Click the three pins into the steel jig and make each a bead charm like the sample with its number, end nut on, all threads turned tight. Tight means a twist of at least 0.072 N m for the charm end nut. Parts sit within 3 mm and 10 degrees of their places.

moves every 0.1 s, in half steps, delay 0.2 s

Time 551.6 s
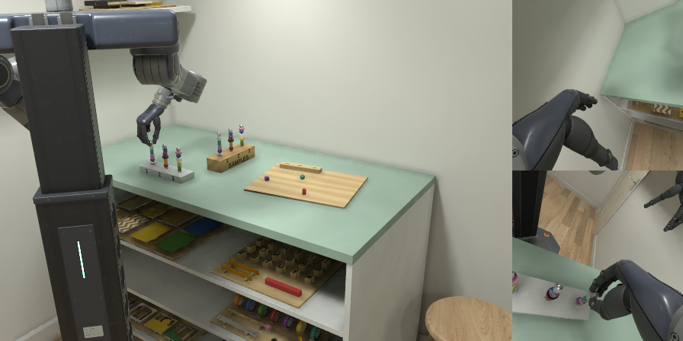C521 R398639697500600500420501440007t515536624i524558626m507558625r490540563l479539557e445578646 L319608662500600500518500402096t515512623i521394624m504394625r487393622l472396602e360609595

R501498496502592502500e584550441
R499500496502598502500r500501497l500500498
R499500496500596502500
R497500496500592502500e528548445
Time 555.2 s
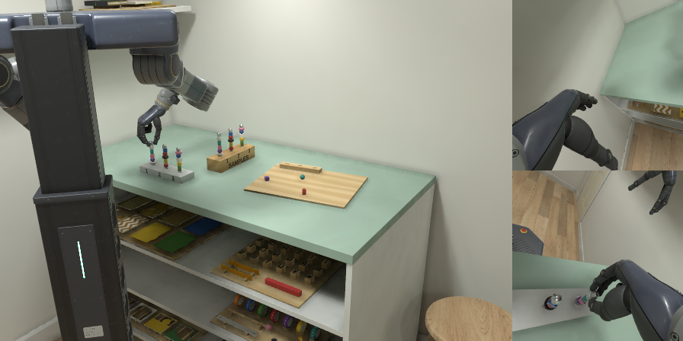C521 R398640697500600500411500455010t515534624i524560626m507559626r490540566l479539560e451582643 L319608662500600500518500402096t515512623i521394624m504394625r487393622l472396602e360609595

Rt501509497i499496498m499497498r500500497l500500498
Rt501512496i499494498m499495498l500500497
R499498496502502500500i499494498r500500497
R499498496502524500500i499493498m500494498r500500497l501501498e533508493
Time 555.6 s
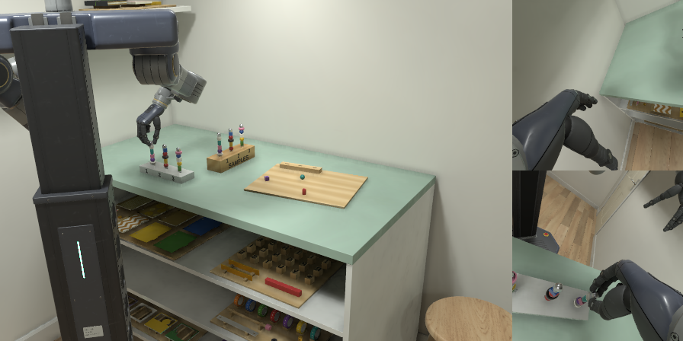C521 R398639697500600500420500440008t515535624i524559626m506557625r490540565l479539559e445578646 L319608662500600500518500402096t515512623i521394624m504394625r487393622l472396602e360609595

R500498498500552500500r500500497l501501498
R501498496500576500500r500500497l501501498
R503498495500592500500r500500497l500500498
R503498495500598500500
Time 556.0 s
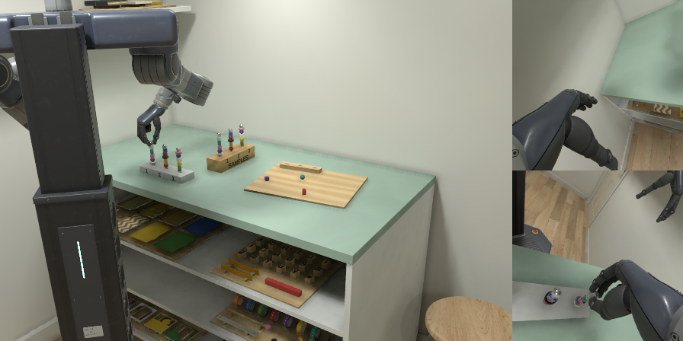C521 R397639697501600501410501456006t515536624i524558626m506556625r490540561l479540556e452581644 L319608662500600500518500402096t515512623i521394624m504394625r487393622l472396602e360608595

R499498496500596502500r500501497l500500498e556540441
R497500496502594502500e530548443
R497498496500592500500
R497498496500592500500m500496498r500501499l500501498
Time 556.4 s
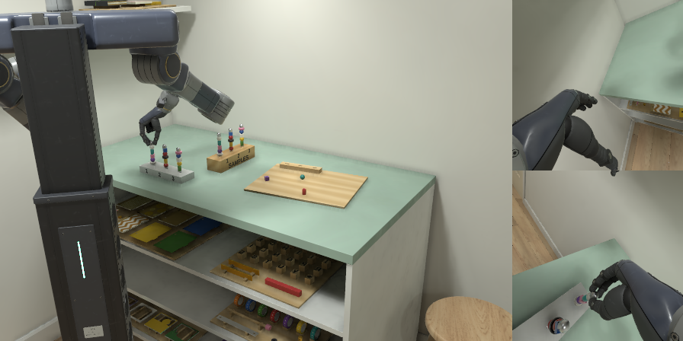C521 R398639697501600500404501527006t515536624i524558626m506556625r490540558l479540553e468592630 L319608662500600500518500402096t515512623i521394624m504394625r487393622l472396602e360608595

R499500496500592500500
R497498496500594500500
R497498496500598500500r500501499
R497500496500600498500
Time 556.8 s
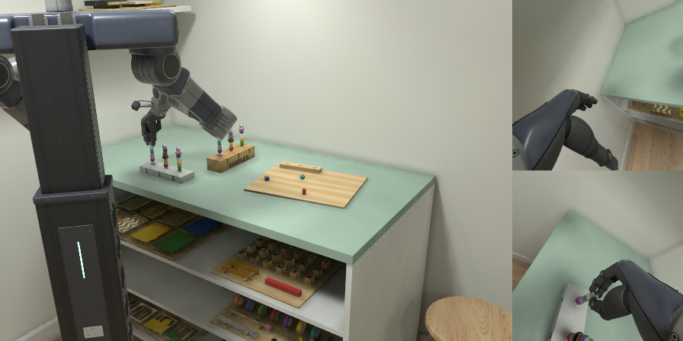C521 R398639697500600500444500583006t515536624i524558626m506556625r490541557l478541551e468601621 L319608662500600500518500402096t515512623i521394624m504394625r487393622l472396602e360609595

R499500496500600498500
R499500496500602498500
R499500496500602498500e418480549
R497498496500594498500t501506498i499496499m500497499
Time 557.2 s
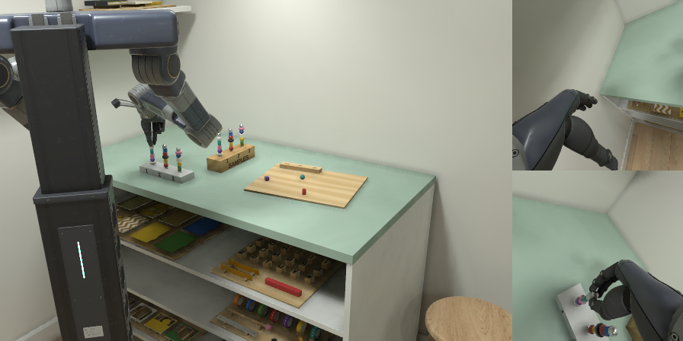C521 R398639696499600500515500599006t515536624i524558626m506556625r490542556l478542551e455607622 L319608662500600500518500402096t515512623i521394624m504394625r487393622l472396602e360609595

R497498496500580498500t500501500i500499500m500499500
R499498496498544498500t500499500i500502500m500501500
R499498496498488498500t500498500i500503500m500503500
R501498496498444498500t500497500i500504500m500504500
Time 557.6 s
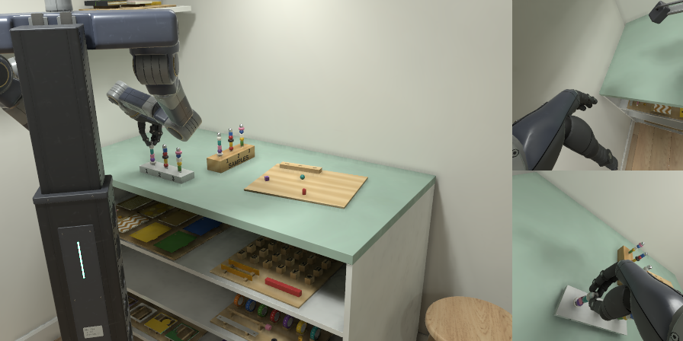C521 R398639697500600502575499566007t515535624i524558626m506556626r490542556l478542551e439603630 L319608662500600500518500402096t515512623i521394624m504394625r487393622l472396602e360608595

R503498495500416500500t500495500i500505500m500508500r500499502l500499501e572518469
R501500496500402500500t500496500r500499504l500499503
R502500498500400500500i499502500r500498507l501498506
R500500498500400500500m500501500e570498469
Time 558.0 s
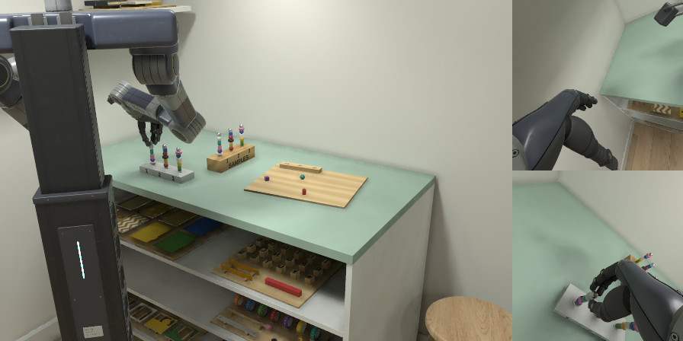C521 R398639696500600501550499587016t514531624i525562626m506561626r490542556l478541551e447605627 L319608662500600500518500402096t515512623i521394624m504394625r487393622l472396602e360609595

R500498498500398500500t501500500r500500504
R500498500500400500500r500500503l500500502
R500498500500406500500l500500502
R502498500498408500500r500500502
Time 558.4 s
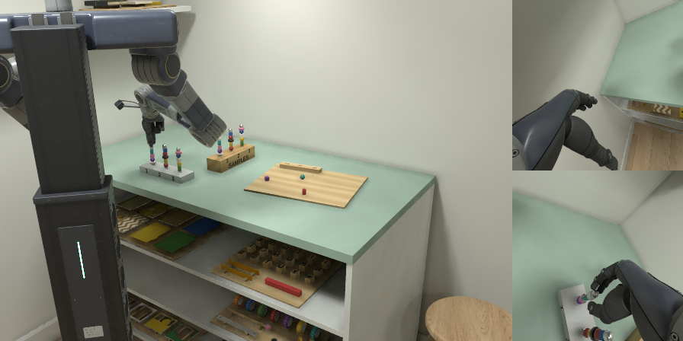C521 R398639696501600500475500597021t515529624i524564626m506565626r490540563l479539557e462605620 L319608662500600500518500402096t515512623i521394624m504394625r487393622l472396602e360608595

R502498500498408502500l500500502
R500498500498408502500
R498498500500404500500
R498496500500400500500t500504500i500494500m500495500
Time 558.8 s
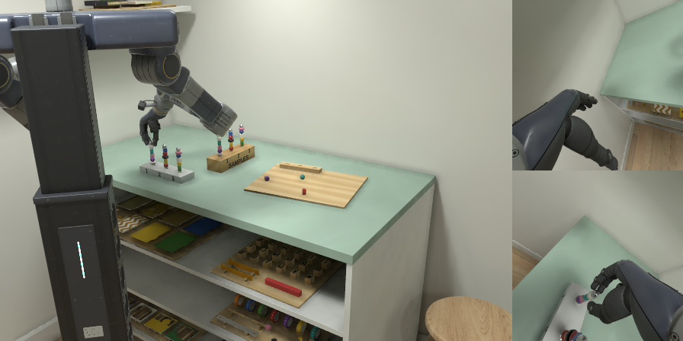C521 R398639696501600500418501557021t515529624i524564626m506565626r490540566l479539559e469598624 L319608662500600500518500402096t515512623i521394624m504394625r487393622l472396602e360608595

R498496500498400502500t500505500m500494500
R496498499498402502500t500505500i500493499m500494499
R496498499500414500500t500504500i500493499m500494499
R498496498500434500500t500504500i500499500m500494500
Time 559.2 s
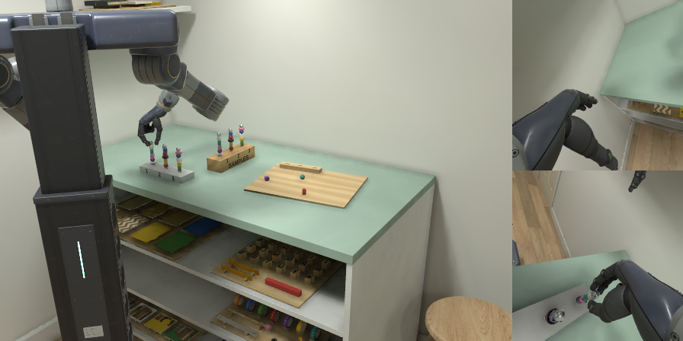C521 R398639697501600500401501485014t515532624i524561626m506561626r490540566l479539560e460588637 L319608662500600500518500402096t515512623i521394624m504394625r487393622l472396602e360609595

R499496496500464500500t500501500i500499500m500499500
R501498496502488500500t500506498i499498499m500499499l500500499
Rt500509497i499495498m500498498r500500497l500500497
R502498498l501500497
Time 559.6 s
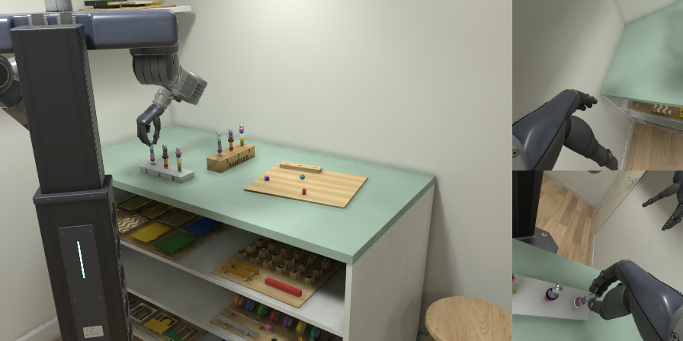C521 R397639697500600500420500440009t516533625i524558626m506557626r490540566l479539560e445579646 L319608662500600500518500402096t515512623i521394624m504394625r487393622l472396602e360609595

Rt500509497i499494498m500495498r500500497
Rt500508498r500500497l501501498
R499498496500508498500l500500498e508496501
R499498496500532498500t500509497r499500497l500500498
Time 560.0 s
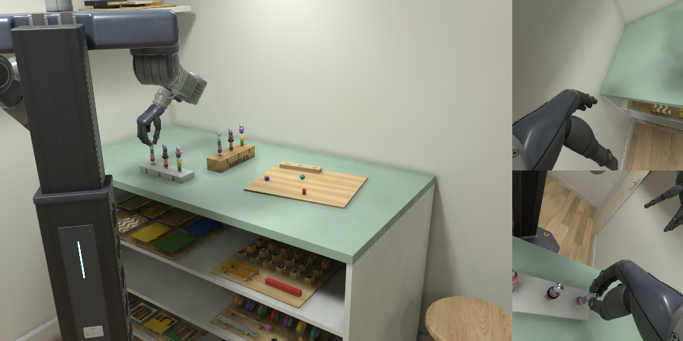C521 R398639697500600501420500439008t516535624i524557625m507558625r491540563l479539557e445579646 L319608662500600500518500402096t515512623i521394624m504394625r487393622l472396602e360609595

R501498496500560500500m499496498r499500497l500500498
R501498496500582502500t500510497l500501498
R501498496500594500500t501510497m499495498r500501497l500501498e578550438
R499498496500600500500t502511497l500501498
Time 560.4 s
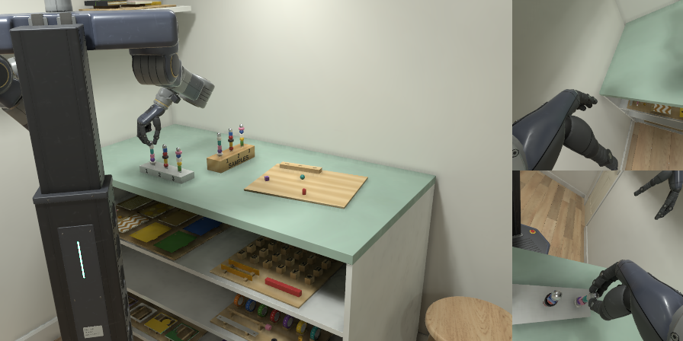C521 R398639697501600500408501461007t515535624i524556625m507557625r490540560l479540554e454583642 L319609662500600500518500402096t515512623i521394624m504394625r487393622l472396602e360609595

R497498494502600502500i499494498m500494497
R497498494502594502500r500501499l500501499
R497498496500588500500
R497498496500588500500t503512496r500502499
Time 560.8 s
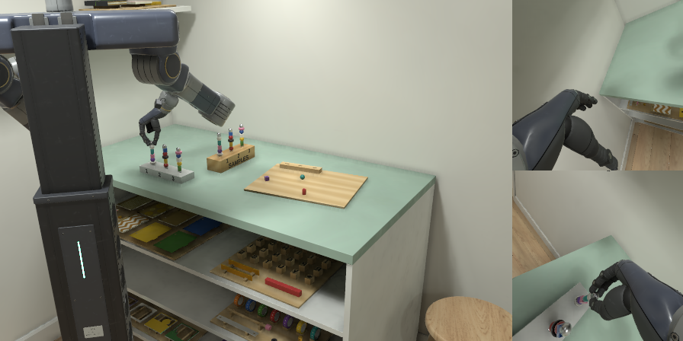C521 R398640697501600500406501533006t514535624i524556625m506557625r490541557l478541552e468594628 L319608662500600500518500402096t515512623i521394624m504394625r487393622l472396602e360608595

R497498496500588500500
R497498496500592500500e465526495
R496498499500596498500
R496498499500600498500
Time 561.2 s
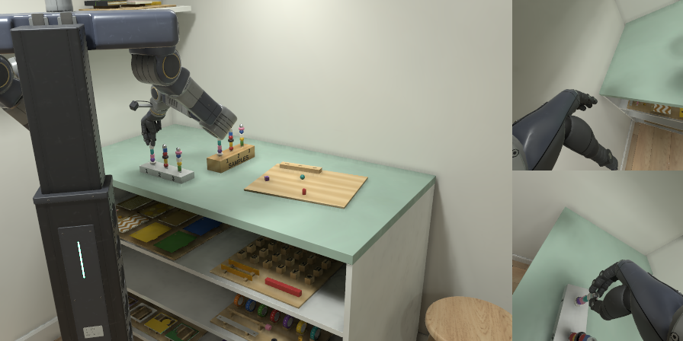C521 R398640696500600500447500585006t515535624i524556625m506557625r490543556l478542551e468601621 L319608662500600500518500402096t515512623i521394624m504394625r487393622l472396602e360608595

R498498498502602498500
R500498498502602498500e422492544
R497498496500602498500t503511497i498494498
R498498498498592498500t501505499i499497499m500497499
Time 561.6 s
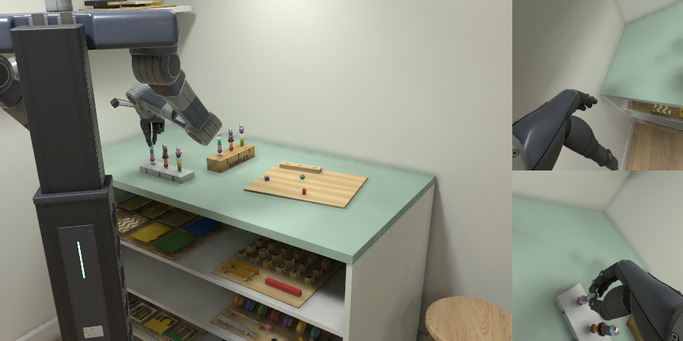C521 R397639697500600500519500598006t515535624i525556625m506557625r490543556l478542551e455605624 L319608662500600500518500402096t515512623i521394624m504394625r487393622l472396602e360608595

R497498496498576498500t500499500i500500499m500501500
R499498494500534498500t500499500i500502500m500502500
R501498496500478498500t500498500i500503500m500503500e520500497
R504498497498434498500t500497500i500504500m500503500
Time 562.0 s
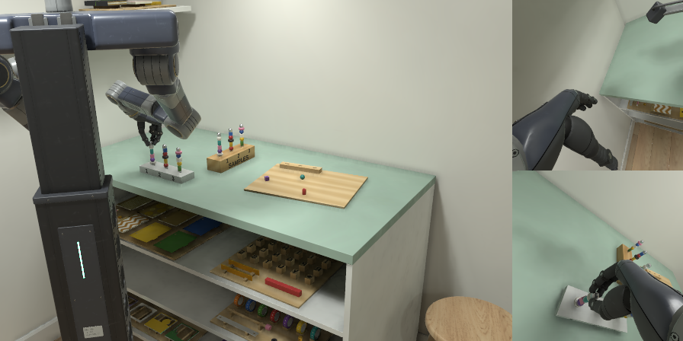C521 R397639697500600501577500564008t515534625i524556625m506558625r490543556l478542551e438602632 L319608662500600500518500402096t515512623i521394624m504394625r487393622l472396602e360609595

R503498495498410500500t500495500i500507500m500505500r500499502l500499502
R501500496500402500500i500505500r500499504l501498503e581514462
R502500498500400500500i499503500m500503500r500497505l501498506
R500498498500400500500r500499506l500500504
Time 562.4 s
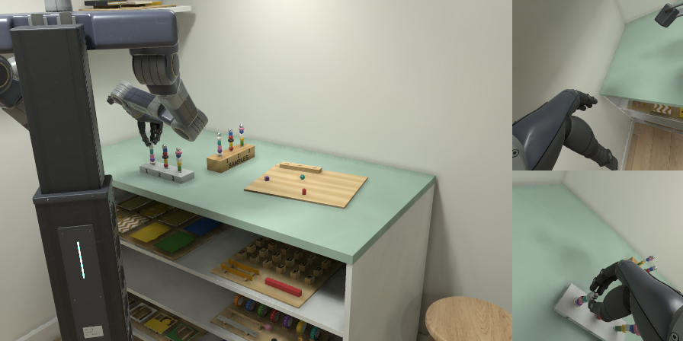C521 R397639696500600500546500589016t514531625i525561625m506562625r490543556l478542552e448604628 L319608662500600500518500402096t515512623i521394624m504394625r487393622l472396602e360609595

R500498498500400500500l500500503e566482482
R502498498500402500500r500501503l500500502
R502498500498406502500r500500502
R502498500498408502500r500500502
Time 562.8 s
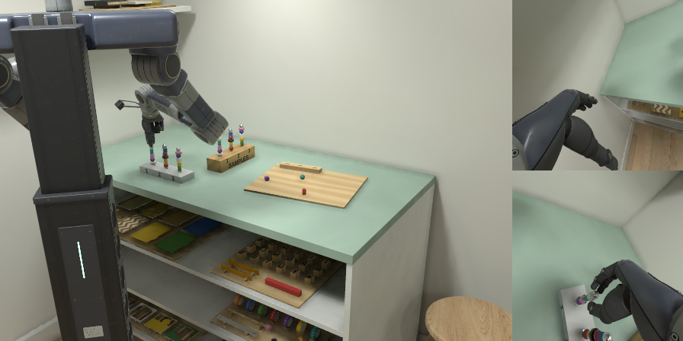C521 R397639696501600500472500596021t515528624i524564625m506565625r490541563l478540557e464603621 L319608662500600500518500402096t515512623i521394624m504394625r487393622l472396602e360608595

R502498502498410502500l500500501
R500498502498410502500
R498496500500406500500
R498496498500402500500t500506500i500496500m500495500l501499501
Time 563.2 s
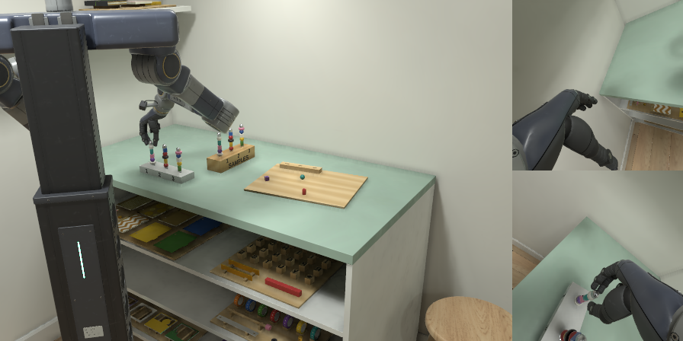C521 R398640696501600500416501554021t515528625i524564625m506565625r490541566l478540559e470595625 L319608662500600500518500402096t515512623i521394624m504394625r487393622l472396602e360608595

R496496499498400502500r500499500
R496498501498402502500t500506500i500496500m500495500
R498498498500416500500t500505500i500496500m500495500
R498496498502436500500t500505500i500496500m500495500
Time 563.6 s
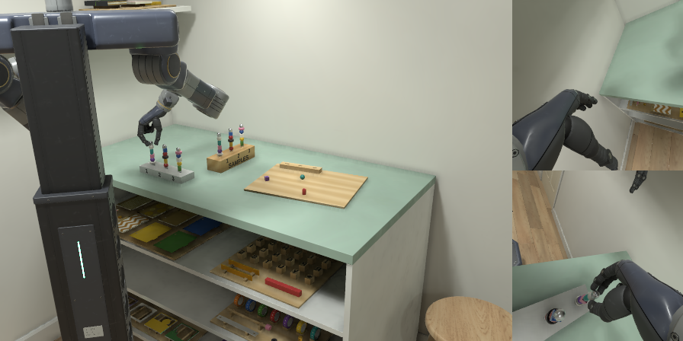C521 R398640697501600500400501493016t515531625i524563625m506562625r490541566l479539560e460586638 L319608662500600500518500402096t515512623i521394624m504394625r487393622l472396602e360608595

R499496496500466500500t500500499i500495500m500499500
R501498496500490500500t501505498i499498499m500499499l500500499
Rt501510497i499497499m500497498r500501498l500500498
Rt501512496i499497498m500496498r500500497l501500497
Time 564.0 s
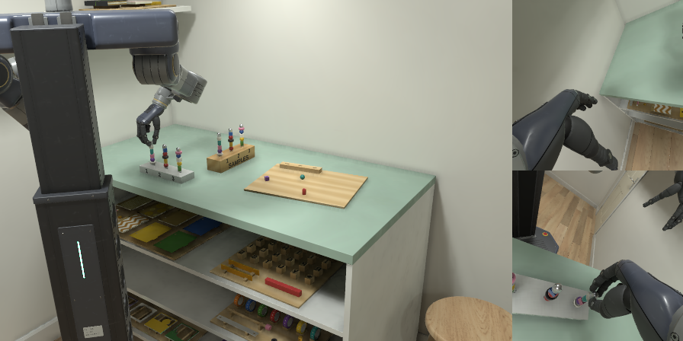C521 R397639697500600500420500440009t515534625i524559626m506557626r490540566l479539560e445578647 L319608662500600500518500402096t515512623i521394624m504394625r487393622l472396602e360609595

Rt501509497m500497498r500500497
Rr500500497l501500497
R499498496502522498500m500496498r500500497e529508492
R499498496502550498500r500500497l500500498
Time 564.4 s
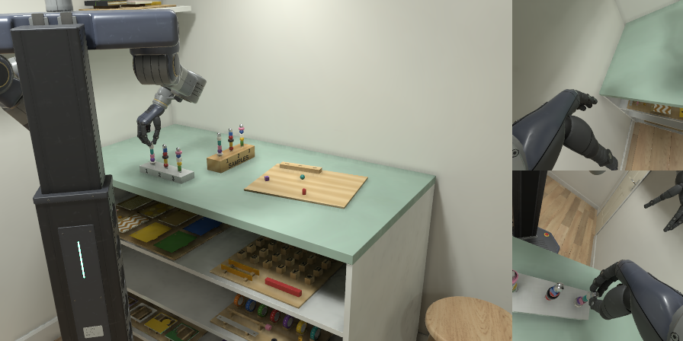C521 R398639697500600500420500439007t515536624i524559625m506558625r490540563l479539557e444578647 L319608662500600500518500402096t515512623i521394624m504394625r487393622l472396602e360609595

R501498496500574500500t501509498i499495499r500500497l500500498
R501498496500592502500t501510497i499495498m499495498l500500498e585550443
R499498496502598502500t502511497i499494498r499501498l500501498
R497498494502596500500r499501498
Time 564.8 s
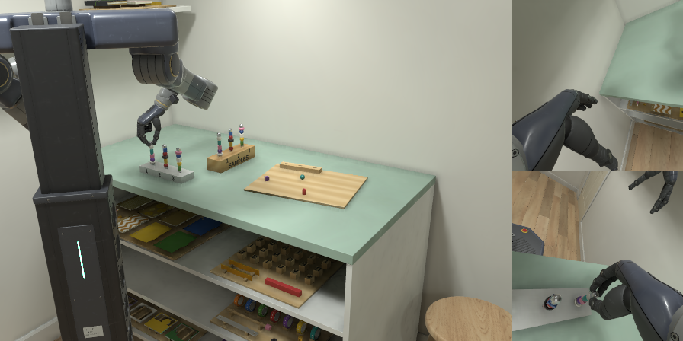C521 R398640697502600500405501470007t515536624i524559625m507558625r491540560l479539554e456584641 L319608662500600500518500402096t515512623i521394624m504394625r487393622l472396602e360608595

R497498494500594502500l500501499e530550441
R497498496500594502500r500501499l500501499
R497498496502592500500e494542462
R495498497502592500500
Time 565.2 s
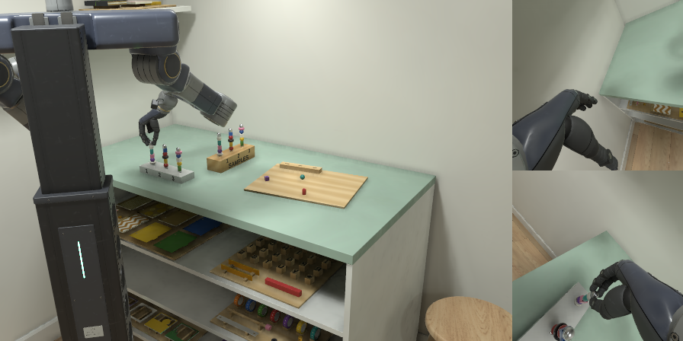C521 R398640697501600500409501541006t514537624i524559625m506557625r490541557l479540552e469594627 L319608662500600500518500402096t515512623i521394624m504394625r487393622l472396602e360608595

R498498498500594500500r500501499l500501499
R498500498500596498500
R498500498500600498500e440516517
R498498498502602498500
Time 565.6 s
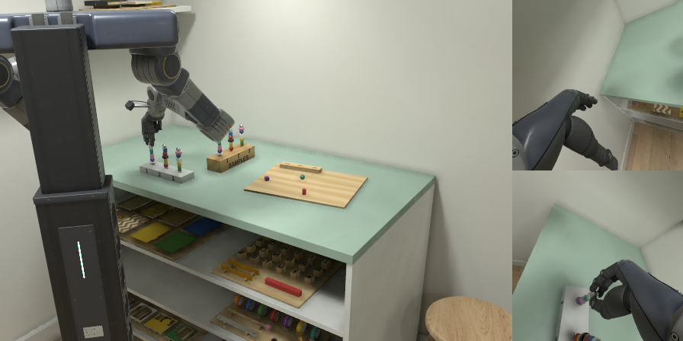C521 R397639696500600500450500587006t514537624i524559625m506557625r490541557l478541552e465603620 L319608662500600500518500402096t515512623i521394624m504394625r487393622l472396602e360608595

R500500500502602498500
R500500498500602498500e418484547
R500498498500596498500t502506498i499496499m500498499r500501500
R500498498499582496500t500501500i500499500m500499500r500501500
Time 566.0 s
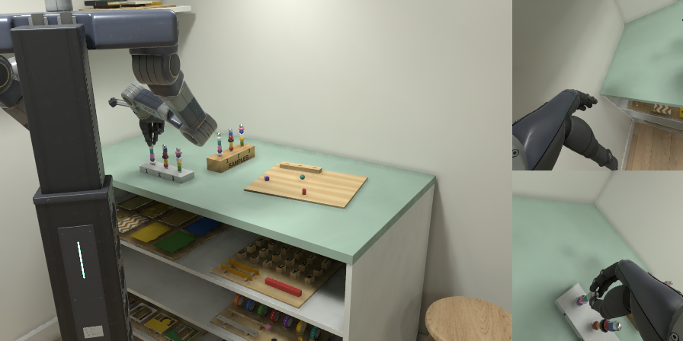C521 R397639697499600501523500597006t514537624i524559625m506557625r490542556l478542551e451606625 L319608662500600500518500402096t515512623i521394624m504394625r487393622l472396602e360608595

R499498496497548496500t500499500i500501500m500501500r500499500
R501498496498494498500t500498500i500503500m500503500r500499500
R503498495500446500500t500497500i500504500m500504500e548512483
R503498495500418500500t500494500i500505500m500505500r500500501l500499501
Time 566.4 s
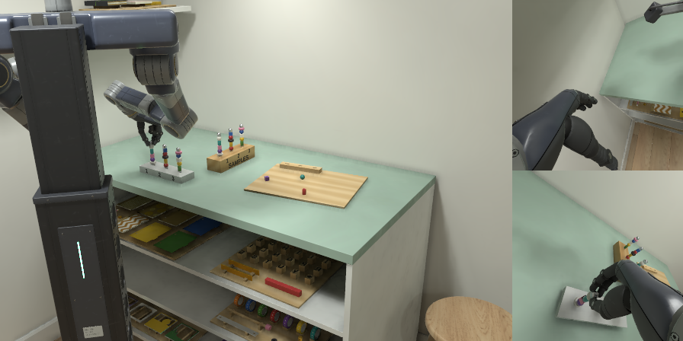C521 R397639697500600501579499562008t514536624i524560626m506558625r490542556l478542551e437602632 L319609662500600500518500402096t515512623i521394624m504394625r487393622l472396602e360609595

R503500495498404500500t501495500i500502500m500504500r500498503
R502500498498400500500m500503500r500499506l501498505e577510462
R500500498500400500500r500499504l501499504
R500498498500398500500r500500503l501498504e567488478
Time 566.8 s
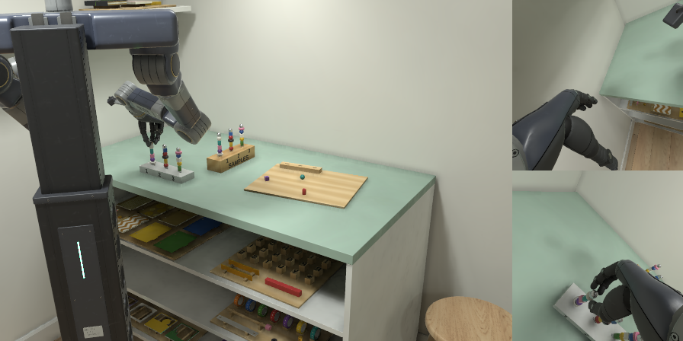C521 R398639696500600500534500594018t514530624i524565625m506563625r490541557l478541552e450606625 L319608662500600500518500402096t515512623i521394624m504394625r487393622l472396602e360608595

R500498498500400500500i499500500r500500502l500500504
R502498500500404502500l500500504
R502500500498408502500r500500502l500500502
R500498500498410502500r500500502l500500501
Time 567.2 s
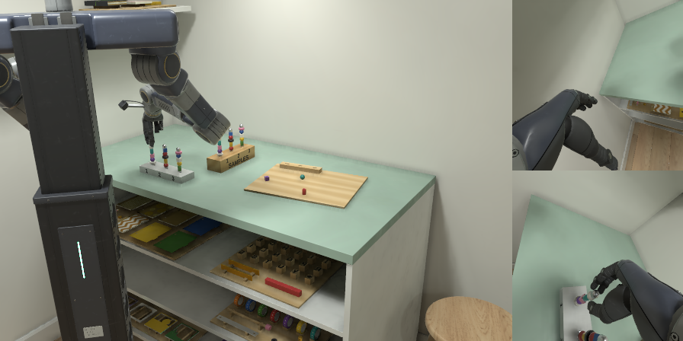C521 R398639696502600500459501591020t515529624i524564625m506564625r490540562l479539557e465603621 L319608662500600500518500402096t515512623i521394624m504394625r487393622l472396602e360608595

R500498500498408500500r500500502
R500498500498406500500
R498496500498406502500t500503500i500497500m501498500
R496496499500402502500t500505500i500495500m501496500
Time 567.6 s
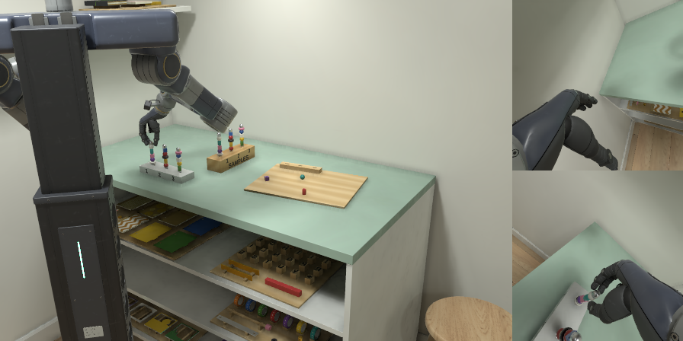C521 R398640697502600500410502543020t515529624i523564625m506564625r490540565l478539559e469595627 L319608662500600500518500402096t515512623i521394624m504394625r487393622l472396602e360608595

R498498498500400500500i500495500m500496500r500500501
R498498498500412500500t500505500i500495500m500495500
R498496498500428500500t500504500i500495500m500495500
R497496496500456500500t500499500i500499500m500495500
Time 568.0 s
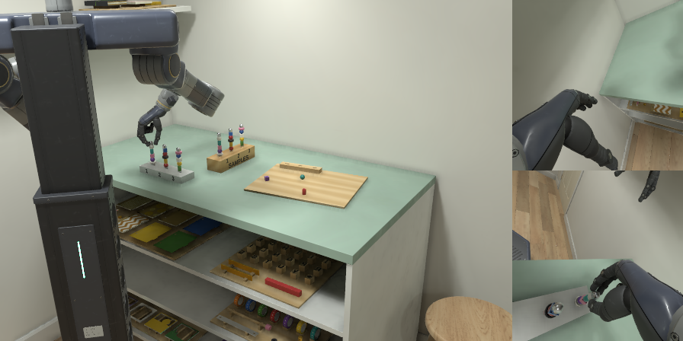C521 R398640697501600500404501470012t515533624i523560626m507561625r490540566l478539559e456585640 L319608662500600500518500402096t515512623i521394624m504394625r487393622l472396602e360609595

Rt500503499i500498499m500500499
Rt500509497i499496498m500499498r500500498l501500499
Rt500511497r500500497l501500497
R502498498500502500500t500509497m500497499
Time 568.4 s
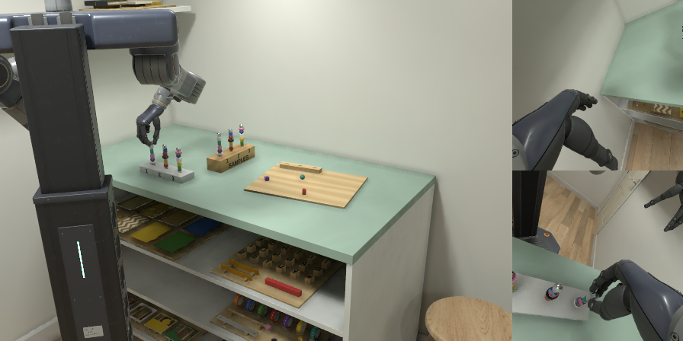C521 R397639697500600500420500439010t515533625i524558626m506557625r490540566l478539559e444578646 L319608662500600500518500402096t515512623i521394624m504394625r487393622l472396602e360609595

R500498498500522500500r500500497l501500497e527506492
R499498496500548500500t501507498r500500497
R501498496500574500500i499495499l500500498
R501498496502592500500t502509497m499495498r499500497l500500498
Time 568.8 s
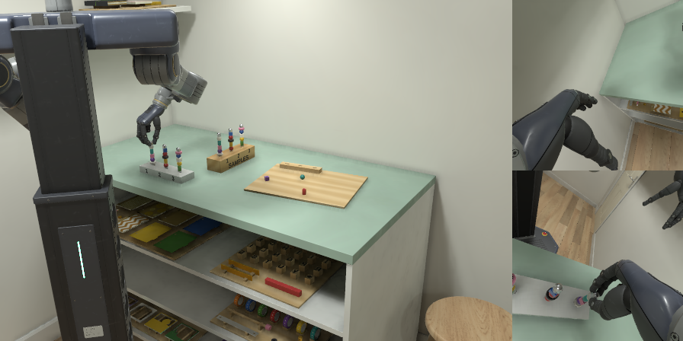C521 R398640697501600500416501445008t515536624i524558625m507559625r491540563l479539556e447579646 L319608662500600500518500402096t515512623i521394624m504394625r487393622l472396602e360609595

R501498496502598500500t502510497i499494498l500500498e575550434
R499498496502600502500t502511497r500501497l500501498
R497498496500596502500m500495498l500501498
R497498496500592502500r500501498
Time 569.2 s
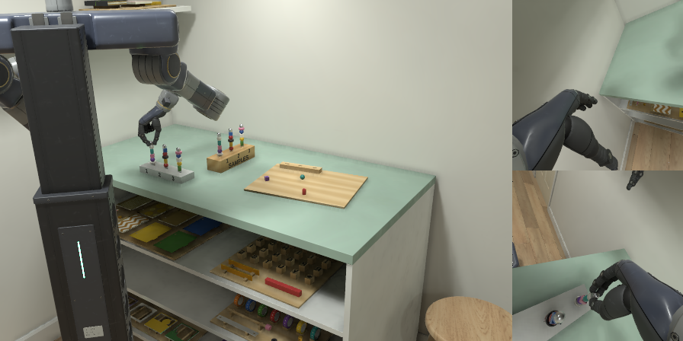C521 R398640697501600500400501507007t514536624i524557626m506558625r490540559l479539554e465590633 L319608662500600500518500402096t515512623i521394624m504394625r487393622l472396602e360609595

R497498496500588500500
R497498496500588500500r499501499l500501499
R498500498500590500500
R498500498500594500500e456526503
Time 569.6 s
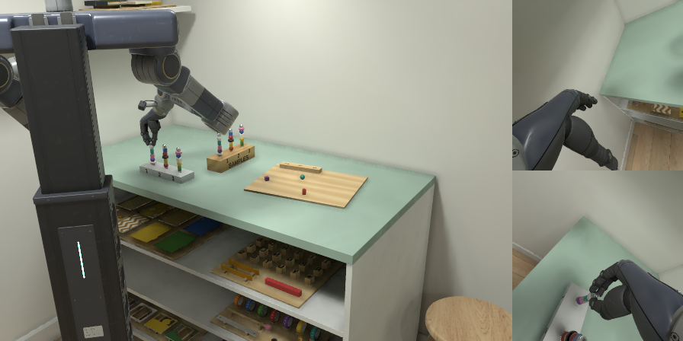C521 R398640697500600500429500570007t514536624i524557625m506558625r490541557l479540552e470598623 L319608662500600500518500402096t515512623i521394624m504394625r487393622l472396602e360608595

R500500498500598498500r500502499
R500500498500602498500
R500500498500602498500e423496540
R500500498499602496500
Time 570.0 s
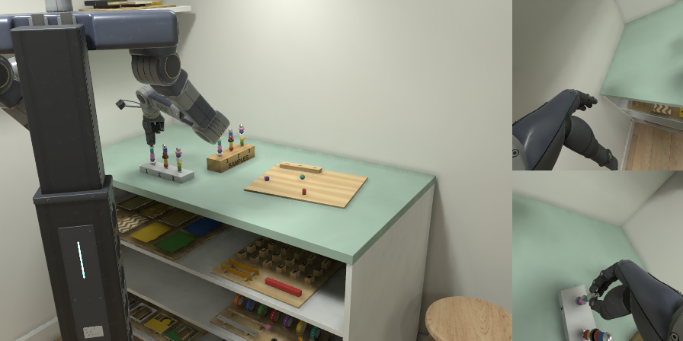C521 R398640697499600500492500600007t514536624i524557625m506558625r490542556l478541551e461604622 L319608662500600500518500402096t515512623i521394624m504394625r487393622l472396602e360609595

R500498498499598496500t502507498i499497499m500497499
R499498496500582498500t500502500i500499500m500499500
R499498496500554498500t500499500i500501500m500501500
R499498496498500498500t500498500i500502500m500502500e499492506
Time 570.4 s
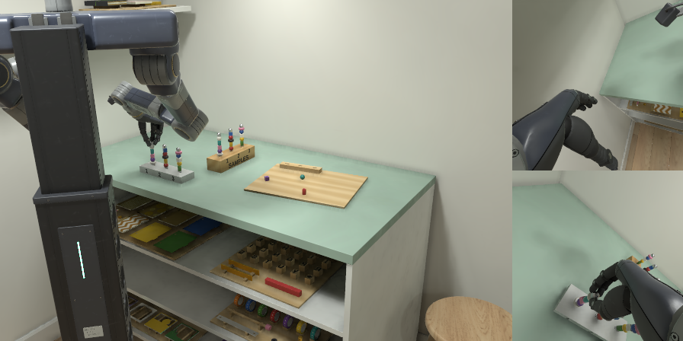C521 R397640697500600501563500578007t514536624i524557625m506558625r490543556l478541551e444603630 L319608662500600500518500402096t515512623i521394624m504394625r487393622l472396602e360609595

R501498496498450500500t500497500i500504500m500504500e545506487
R503500495498420500500t500495500i500506500m500505500r500499501l500500501
R503500495500404500500t501496500r500498503l500500503e579518462
R501498496500400500500r500497504l500499503
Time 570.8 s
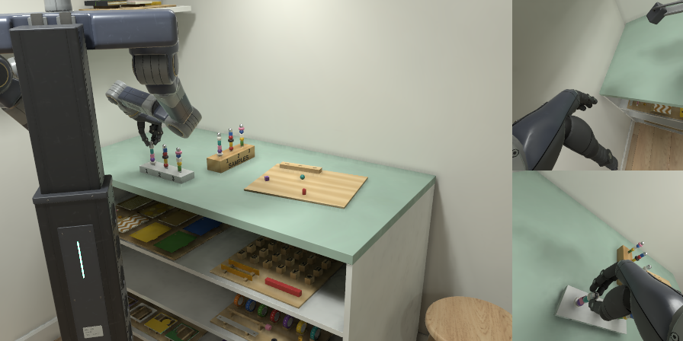C521 R397639697500600500567500575012t514533625i524560626m506561625r490543556l478541551e443602631 L319608662500600500518500402096t515512623i521394624m504394625r487393622l472396602e360608595

R500498498500400500500r500499506l501498505e574500467
R500498498500400500500r500499504l500499503
R502498498500400500500l500500503
R502498498500404502500r500500502l500500502e551464505
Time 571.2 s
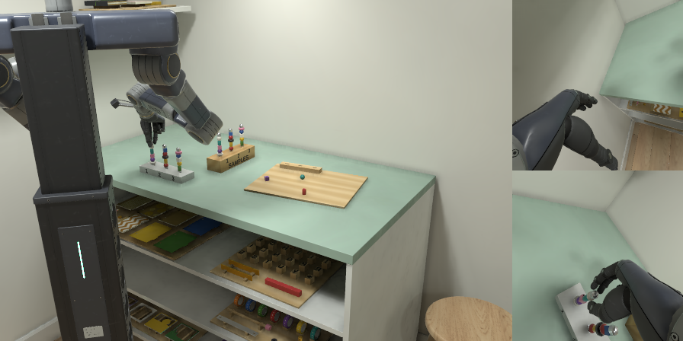C521 R398640696501600500498500600020t515530624i524565626m506565625r490540560l478540555e459604623 L319608662500600500518500402096t515512623i521394624m504394625r487393622l472396602e360609595

R502498500500408502500r500500502
R500498502498410502500r500500502l501500501
R500498500498412500500r500500502l501500501
R500498500498408500500
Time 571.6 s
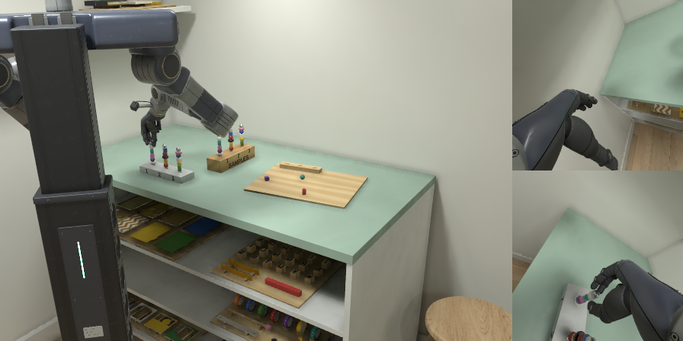C521 R398640696501600501431500573020t515529624i524565626m506565625r490540564l478540558e470598623 L319608662500600500518500402096t515512623i521394624m504394625r487393622l472396602e360608595

R498498500498402502500t500502500i500498500m500498500l500499501
R496496501500400502500t500505500i500494500m500495500
R496496499500400500500t500505500m500495500
R498496498500410500500t500505500i500494500m500495500
